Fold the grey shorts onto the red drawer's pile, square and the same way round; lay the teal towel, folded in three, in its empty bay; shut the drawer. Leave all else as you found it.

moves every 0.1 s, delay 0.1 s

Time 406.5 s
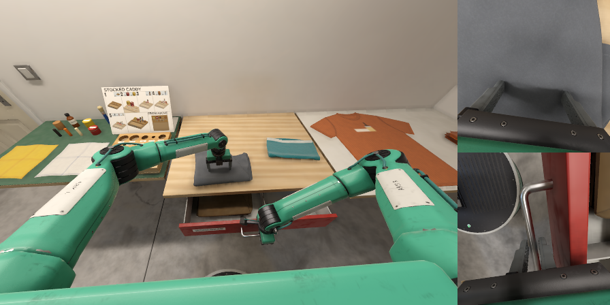C545 R540693308500600501493499600012e616588321 L489665381500600500599500512100e418588325

R499499500500500500496
hold
R499499501500500500496
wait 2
R500499494 L500501496
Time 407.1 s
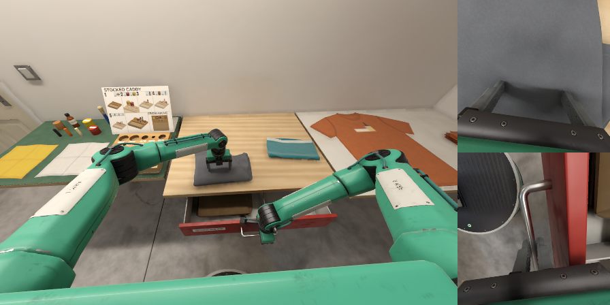C545 R540693308500600500493500600012e616588321 L489666381500600500599500512100e418588325

R500499487 L501501492
R501499479e506510492 L502501489500501500500
R501499474e509516487 L502500487
R501499471e508516488 L502500485500501499500
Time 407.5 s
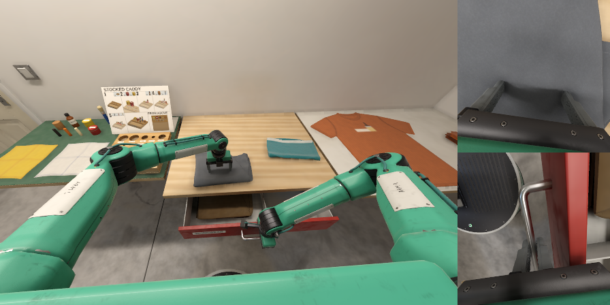C545 R540693303500600501493499600012e617590319 L490666378500600500599500511100e417588324

R501499469e505513491 L502501485500501499500
R501499468e503511493 L503501484
R502499466e501511493 L503501484499501500500
R502499465e501511493 L503501484499502500500
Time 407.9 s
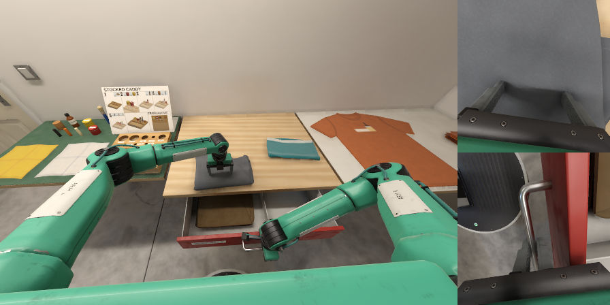C545 R541693292500600501493499600012e619595315 L491666373500600501599500510100e415588324

R502499464e501512493 L503500484
R502499463e500514492 L503501484500501500500
R502499463e500515491 L503501484500501500500
R502499464e500514491 L503500485
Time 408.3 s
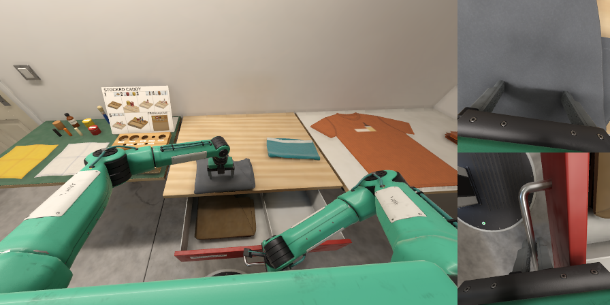C545 R542693280500600501493499600012e620601312 L492666368500600501600500508100e414589323

R502499464 L502501487499501500500
R502499464e504519484 L502501489
R502499465e507521478 L502501490500501500500
R502499467e505519480 L501500493
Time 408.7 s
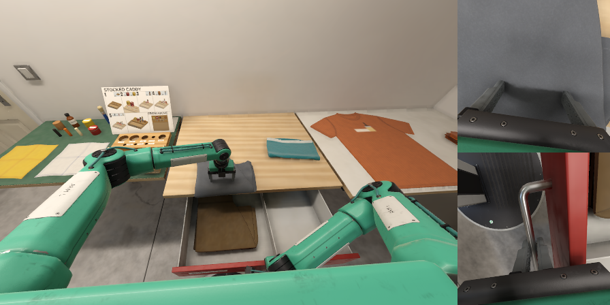C545 R542693267500600501493499600012e620608307 L494666364500600500600500507100e413589323

R502499468e501515486
R502499471e499512490
R501499473e493509499
R500499475e470498527
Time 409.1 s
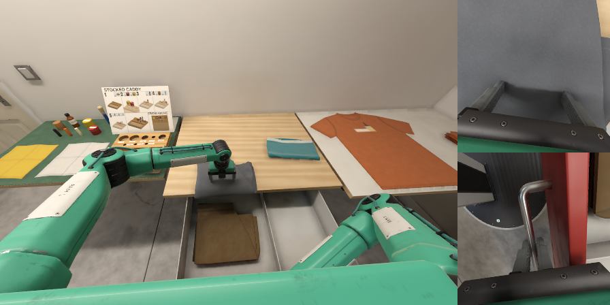C545 R543693257500600501493499600012e621615300 L494666363500600501600500507100e412589323

R501499479e446487551
R501499488e454486542 L499501498
Re479492519
hold
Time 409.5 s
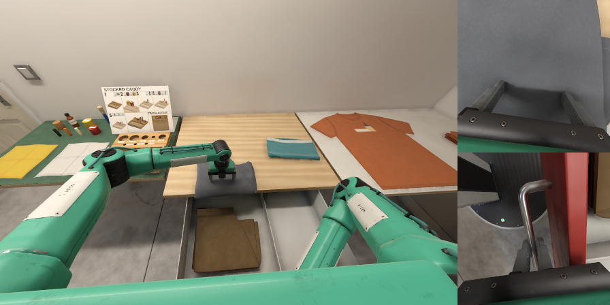C545 R544693251500600500493500600012e606613313 L494666363500600500600500507100e413589323

hold
hold
R500499498500500500508e505500498 L499501496
R500499499500500500516e508500495 L499501494499501500500
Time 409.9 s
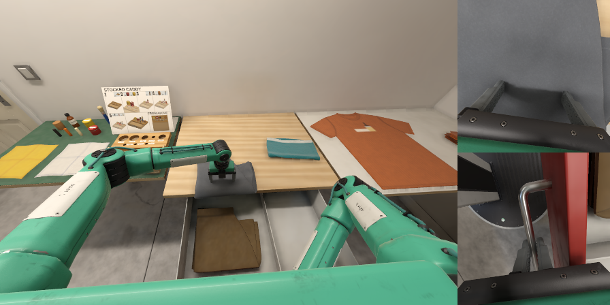C545 R544693251500600500493500600012e604612315 L494666363500600501600500507100e412589323

Re507499497 L500501493
L500501494500501500500
R500497499e505499498 L500501494500502500500
R500492499e511500494 L499500494
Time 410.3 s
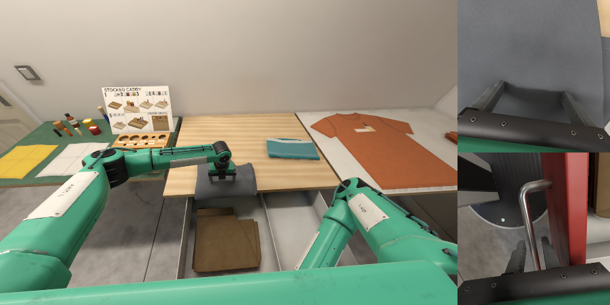C545 R544693251500600500493500600028e606613313 L494666362500600501600500505100e412590323

R500482499e519500488
R500475499e523501485
R500481499e516500489
Re507499496
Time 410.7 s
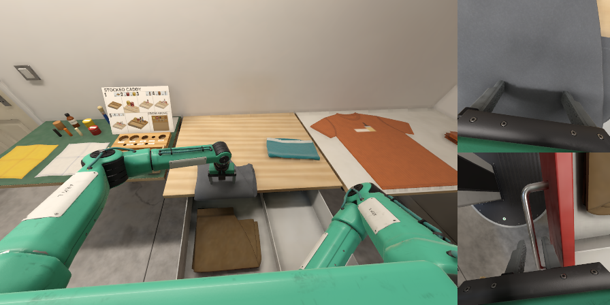C545 R544685251500600500493500600028e613613309 L494666361500600500600500504100e411589323

L499501498
R499500500
hold
hold
R499497499 L499498498e501496501
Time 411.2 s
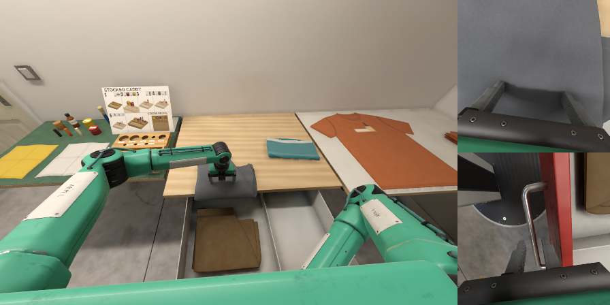C545 R544685251500600500493500600028e614614307 L494666361500600500600500504100e411590323

R499491499e501490501 L499492498e501490501
R500482499e501481501 L500483498e501483500
R500476499e501476501 L500475499e500478500
R499473499e501475501 L500472499e500476500
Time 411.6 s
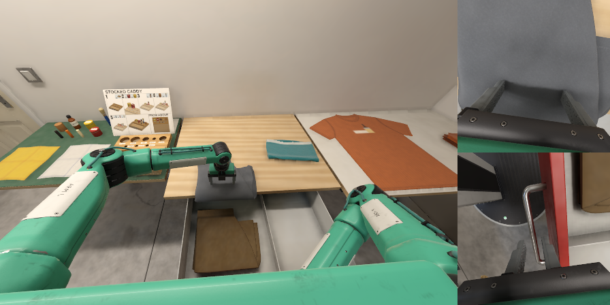C545 R544684251500600500493500600028e614615307 L494666360500600500600500504100e411590323

R499475499e501476501 L499475499e500477500
R500481499e501477501 L499481499e501480500
R500490499e500484501 L499489499e501488500
Re500493501 L500496499
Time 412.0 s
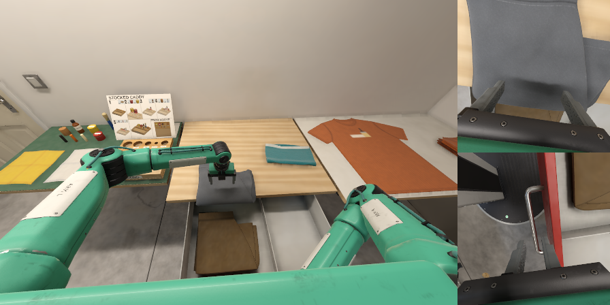C545 R544684251500600500493500600028e614614307 L494666360500600500600500504100e411590323

hold
hold
hold
R498497512500499500503e513494496 L497499495502494499500
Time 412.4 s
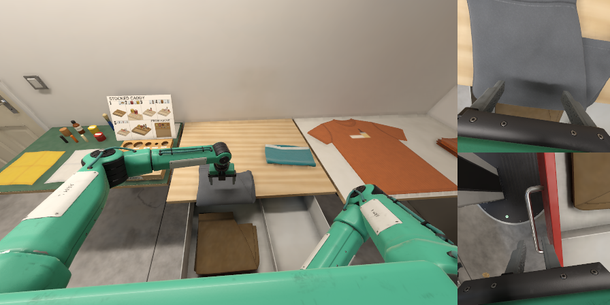C545 R544685251500600500493500600028e614614307 L494666360500600500600500504100e412589323

R497495524500499500506e518487497 L495500491504487498497
R497494530e514480505 L494500489505484497500
R496495530500500500504e506478511 L493499489505484498500
R496496530501500500500e503480512 L492500489505484498500
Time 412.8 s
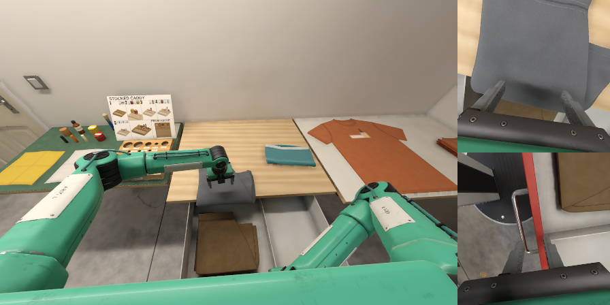C545 R543683261500600500493500600038e619609307 L492666357502600506598497522097e407590321

R496496530503500500505e502482511 L493501489505485498500
R495496531505500500500 L493501490505485498500
R493497531506500500505 L493500490505484498496
R492498531507500500500 L492500490505484498500
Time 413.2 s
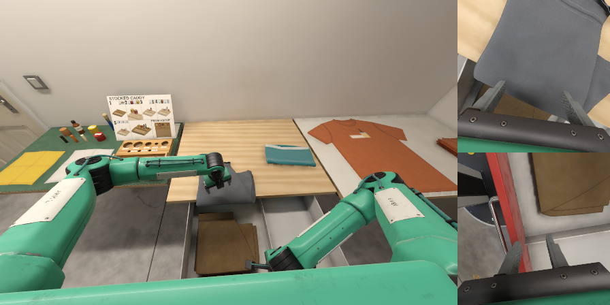C545 R541681274500600505493495600048e620602311 L489667353502599514590492543095e402592318

R491498531508500501506 L492501491504484498500
R491497531508500501500e495491509 L491501492504485498500
R491497531508500501505e494490510 L492501491505485498497
R491497531507500500500 L491501491505484498500
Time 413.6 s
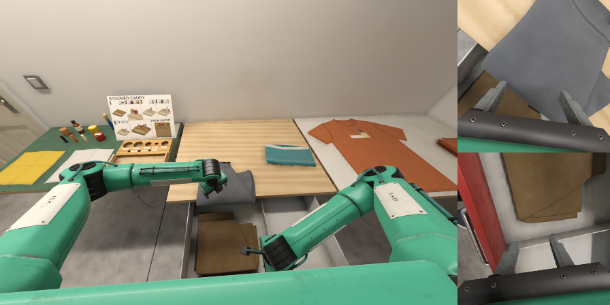C545 R537681287499599515493485599059e618599315 L486667350501598521578486561090e398595315

R492497531507500500504 L491500492505484498500
R493497531508500501500 L492500492505486495500
R493496531508500502500 L493501493505487492497
R493495531508499502500 L493501493506488491500
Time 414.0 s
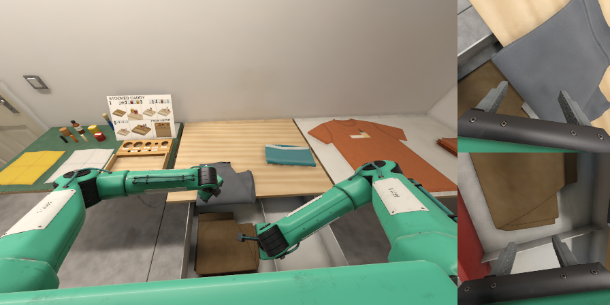C545 R534680301498597526493474596063e616596317 L483668346501596528561477576087e394599311

R492495531508499502505e498490506 L492501493506488491500
R493494531508499502500e498490506 L492501493506488490500
R493494531508500502503e500491505 L492501494506488490500
R493493531508500502500e501492504 L492501494506488490500
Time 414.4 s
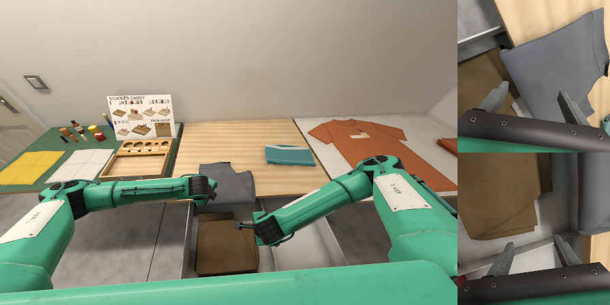C545 R531678315495593536492463593071e616592319 L480669344509593537543463582087e387603304

R493493531508499502503e500492504 L492501494506488490496
R494493530508499502500e499494503 L491501495506488490500
R494492530507499502503e500493503 L491501495506488490500
R494491531508499503500e500492503 L491501495505488490500
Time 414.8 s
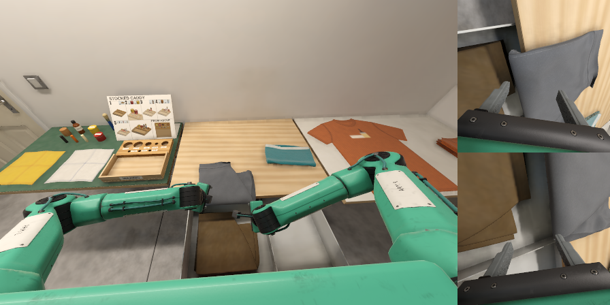C545 R528675328492588546493453588077e615590321 L476669342514587547522451584083e380608295

R494491531508499503503 L491501495505488491497
R494492530508499502500 L491501496506488491500
R495492529507500502500e488479514 L491502496506489491500
R497494518505500501500e486476516 L493501497504493494500
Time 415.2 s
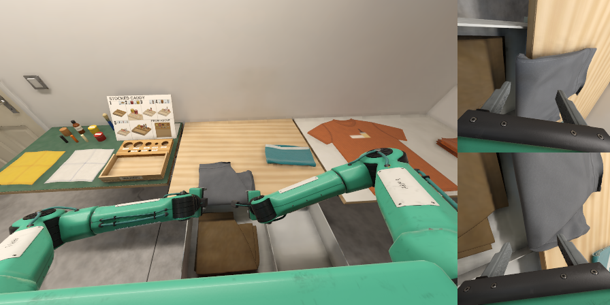C545 R526672341488582555494444582080e615587322 L472670340517581556500443582080e375612286

R499496507e493485509
R500500499500500500500e498497502
hold
hold
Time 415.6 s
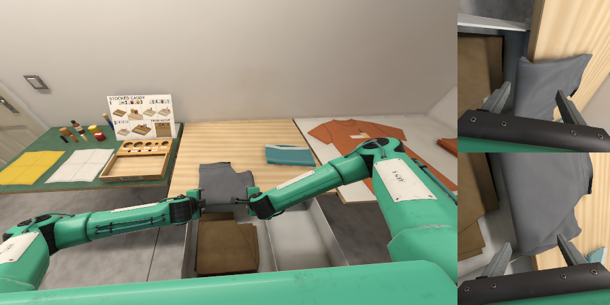C545 R525671345487581558494441581080e611581326 L471671340517579559494441581080e374614282

hold
R501499498 L501500499
Re498495503
hold
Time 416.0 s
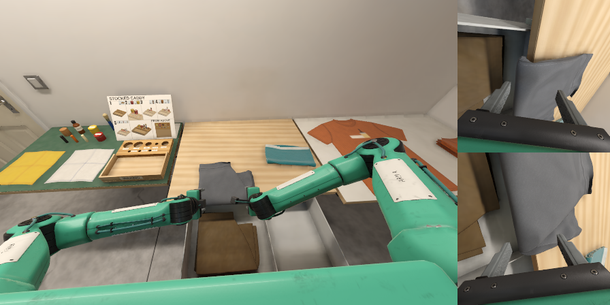C545 R526671344487581558494441581080e612581326 L472671340517579559494441581080e374614282

hold
hold
hold
R500514507497500500511 L500514504500500500506e503502502
R499528515495500500515 L500529509500500500510e507506501
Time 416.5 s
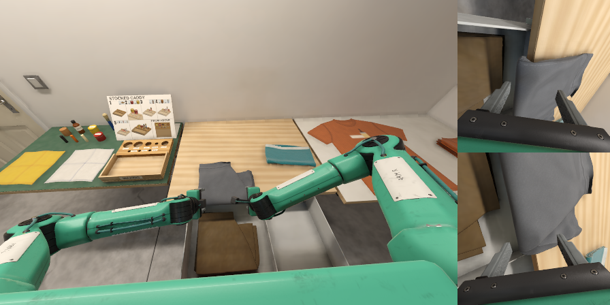C545 R525671344487581558494441581080e611579327 L472671340517579559494441581080e374614282

R498531519496500500500 L500531514e509508502
R498523517498500500497 L499523516500500500497e508506503
R499512516 L499512516e506502506
R499502515500500500493 L499502514500500500493e504498507
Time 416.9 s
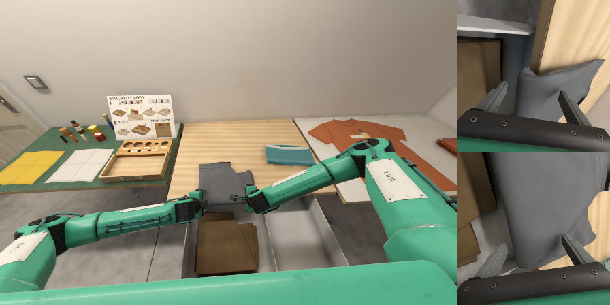C545 R525682351488584553494446584094e607583327 L471682345517579559494441581089e377617283

R500494509 L499494508e501496506
R500491501500500500493 L499491502500500500493e499496503
R500489496 L500489497e498496501
R500490495501500500493 L500490496501500500493e498497501
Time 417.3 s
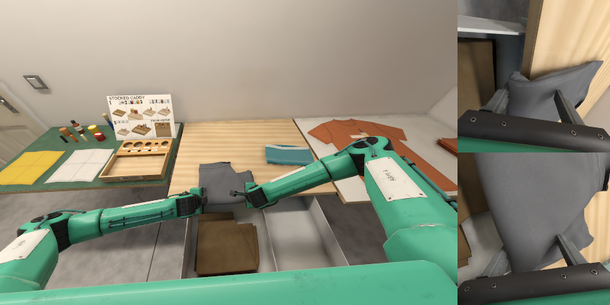C545 R525682355488584553494446584080e607581328 L471681349517579558494442581075e377616284

R500492495 L500492496
R501494495500500500493 L501493497500500500493
R501494496 L501494498
R500496498500500500493 L500496499500500500493
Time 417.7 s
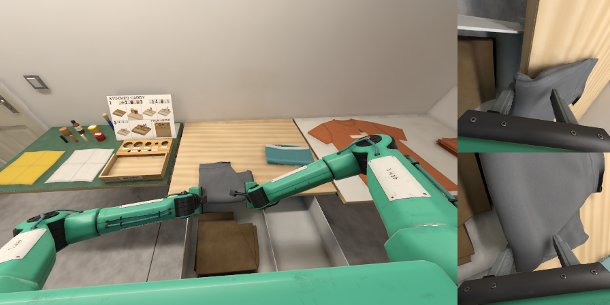C545 R525678354488584553494446584066e608580328 L471678348517579559494441581061e376615285

R500498500 L500498500
R500499502500500500493 L500499502500500500493
R500500502 L500500502
R500500502500500500493 L500500501500500500493
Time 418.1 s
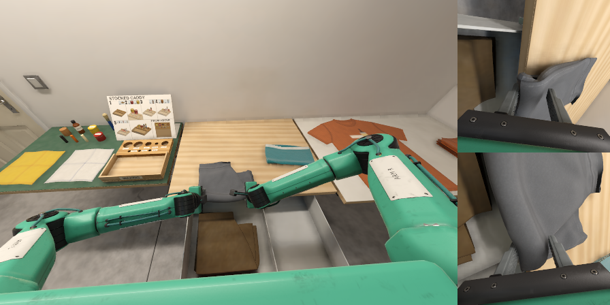C545 R525677354488584553494446584052e608579328 L471677349517579559494441581047e376614285

R500500500 L500501500
R500500499500500500493 L500501499500500500493
R500501497 L500501498
R501501497500500500493 L501501497500500500493
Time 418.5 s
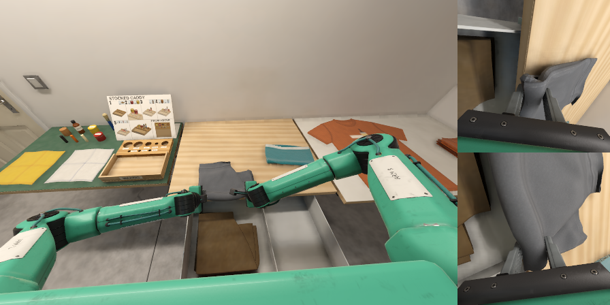C545 R525678354488584553494446584038e608579328 L471678349517579559494442581033e376614285

hold
R500500498501500500493 L500500498501500500493
L500499499
R500499499500500500493 L500499499500500500493
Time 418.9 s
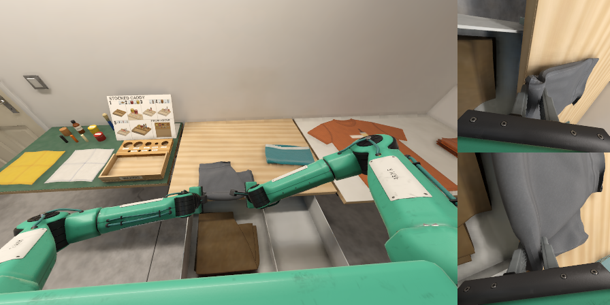C545 R525678354488584553494446584024e608580328 L471678348517579559494441581020e376615285

hold
R500499500500500500493 L500499500500500500495
R500500499
R500500499500500500495 L500499499500500500496
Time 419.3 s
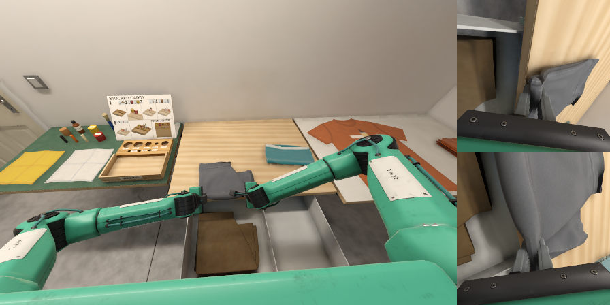C545 R525678354488584553494446584013e608580328 L471678348517579559494441581013e376615285

R501499499
L500500499500500500496
R500497499499500500500 L500498499499500500500
R500488498494500499496 L500488498494499501500
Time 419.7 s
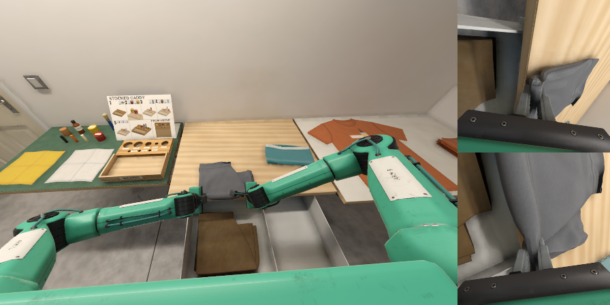C545 R525678354488584553494446584012e608580328 L471678348517579559494442581012e376615285

R501476497489500498500e498468507 L500476497489499501500
R501466496487501498500 L501467496485499502500
R500462495486501498500 L500462495483498503500
R500460494487501497500 L501460494482498503500
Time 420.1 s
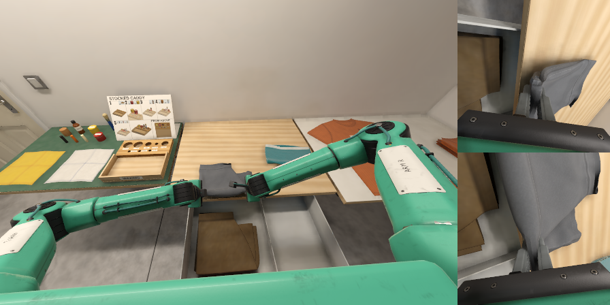C545 R525668352490591540494459591012e608570330 L471669348515588545494455589012e376609289

R501460494488500497500e499462502 L501460493483499503500e504487515
R501463493488500497500e499466500 L500463493486499503500e506479520
R500466493489501498500e499473499 L500466493488499503500
R501468493490501498500e500477498 L500468493490499503500
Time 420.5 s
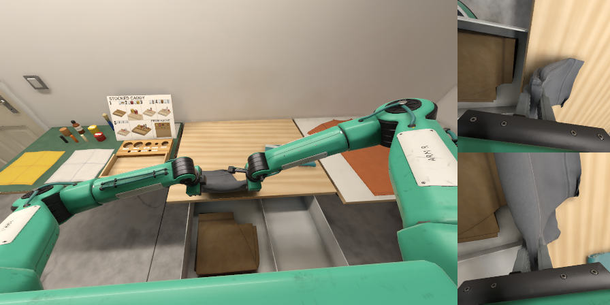C545 R525652350494597523493476597012e609554330 L471652345510596525493476597012e378601298

R501469493491500498504 L500470493490500503500
R501470493492500498500 L500471493492500503500
R500472493492500498500 L500472492493500502500
R501473493493500499500 L500472492494500501500
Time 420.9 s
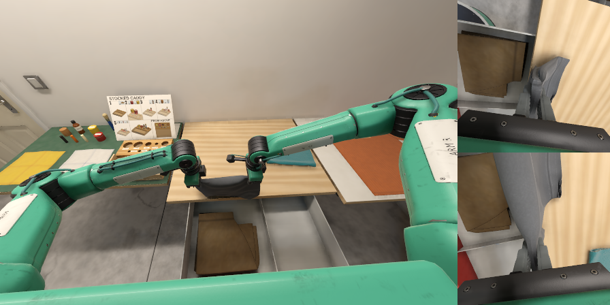C545 R525640348496599511493489599011e609545329 L471640343507599512493489599012e380593304

R501473492495500499500 L500473492494500501500
R501474491496500499500 L501474492495500501500
R501475491496500499500 L501476491496500501500
R501477492496500499500e500489497 L500477491496500501500
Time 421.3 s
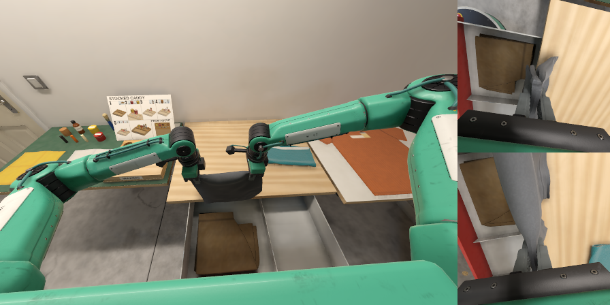C545 R525629345497600503492496600011e611540327 L471629340506600504493497600012e382589307

R500479492497500499500e500488497 L500478492497500501500
R500486494 L500486494
hold
hold
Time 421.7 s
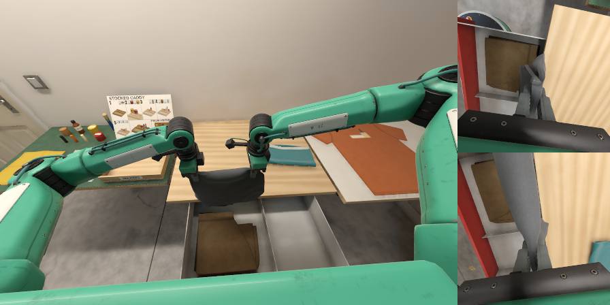C545 R526622343498600500492500600011e612535326 L471622337505600501493500600012e382585309

hold
hold
hold
hold
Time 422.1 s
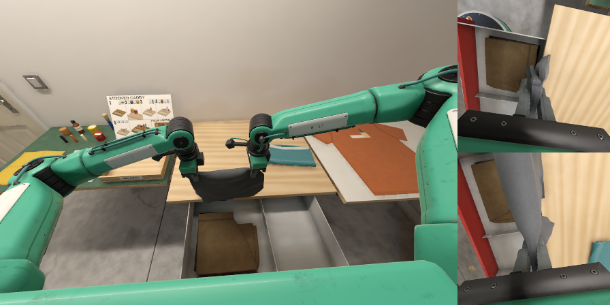C545 R526622343498600500492500600011e612535325 L471622337505600501493500600012e382585309

hold
hold
hold
hold
